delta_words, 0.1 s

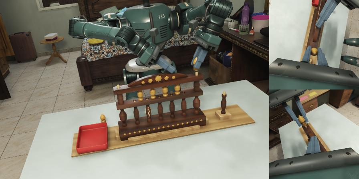R 97 361 850, 75 63 -19, -23 -1 -97, 0. L 191 355 863, -43 90 -6, -14 0 99, 21. Base. Camera 623, -5 45 89, 99 11 0

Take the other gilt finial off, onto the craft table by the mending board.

R left 3 down 18 near 1 tipaway 1 tipleft 2 open 1 L up 4 near 2 tipaway 0 close 21 B500500500
